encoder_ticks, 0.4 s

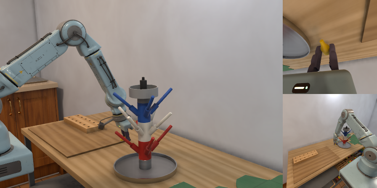R joints 6 49 -1 105 -4 16 -1, 603 -69 68, 20 -4 -98, 17 99 0, 21. Torso joints 583. Base. Camera -105 -1153 521, 58 79 -20, 80 -60 -3
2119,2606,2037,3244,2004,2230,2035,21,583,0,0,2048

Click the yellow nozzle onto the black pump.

2131,2426,2039,3368,1984,2297,2007,0,583,0,0,2048
